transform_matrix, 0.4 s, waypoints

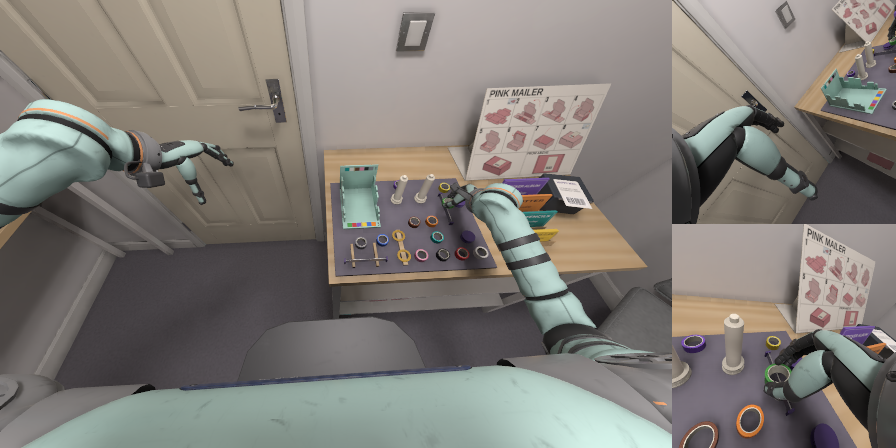R 499 -379 893, 32 31 -90, 70 -72 0, 28, tips 13 18 105, 20 56 105, 5 62 105. L 424 220 1098, 3 -19 -98, -93 36 -10, 81, tips 13 10 103, 18 -89 104, 3 -90 105. Base. Camera 92 -4 1434, 53 -3 -84, -6 -100 0
right matrix: 0.645 0.696 0.316 0.499 0.624 -0.718 0.308 -0.379 0.441 -0.001 -0.898 0.893; gripper: 0.028; thumb: 0.013 0.018 0.105; index: 0.020 0.056 0.105; middle: 0.005 0.062 0.105
left matrix: -0.370 -0.928 0.029 0.424 -0.914 0.359 -0.190 0.220 0.166 -0.097 -0.981 1.098; gripper: 0.081; thumb: 0.013 0.010 0.103; index: 0.018 -0.089 0.104; middle: 0.003 -0.090 0.105
base: 0.000 0.000 0.000

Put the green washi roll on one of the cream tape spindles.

right matrix: 0.640 0.702 0.312 0.528 0.629 -0.712 0.311 -0.298 0.441 -0.002 -0.898 0.939; gripper: 0.013; thumb: 0.013 0.029 0.102; index: 0.019 0.056 0.104; middle: 0.005 0.054 0.103
left matrix: -0.370 -0.928 0.029 0.424 -0.914 0.359 -0.191 0.220 0.167 -0.097 -0.981 1.098
